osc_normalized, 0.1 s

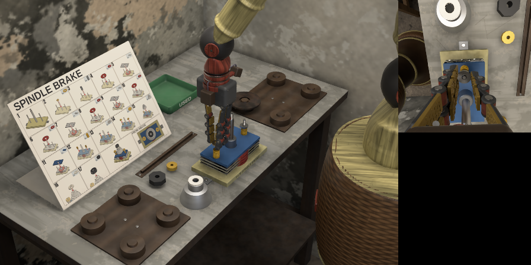R 477 -51 119, 0 0 -100, 91 -42 0, 21. Base. Camera 223 1225 1072, 19 -79 -58, -97 -22 -1

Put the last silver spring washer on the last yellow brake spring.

[0.001, -0.002, -0.015, 0.000, 0.000, 0.000, 0.77, 0.000, 0.000, 0.000]
